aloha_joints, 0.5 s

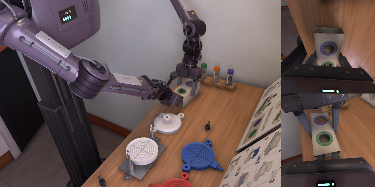R joints 47 -13 -119 54 -3 -14 -110, 347 293 18, 22 69 -69, 95 -30 0, 20. L joints 60 69 -106 93 -43 2 10, 352 345 42, -4 -24 -97, 99 -17 0, 65. Torso joints 902. Base. Camera 744 -539 737, -48 65 -58, 84 53 -11
[1.050, 1.213, -1.853, 1.615, -0.754, 0.036, 0.171, 0.59, 0.813, -0.230, -2.072, 0.938, -0.053, -0.248, -1.925, 0.18, 0.902, 0.000, 0.000, 0.000]

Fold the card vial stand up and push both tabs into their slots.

[1.033, 1.209, -1.858, 1.606, -0.735, 0.031, 0.166, 0.57, 0.760, -0.212, -2.112, 0.885, 0.086, -0.176, -1.966, 0.18, 0.901, 0.000, 0.000, 0.000]
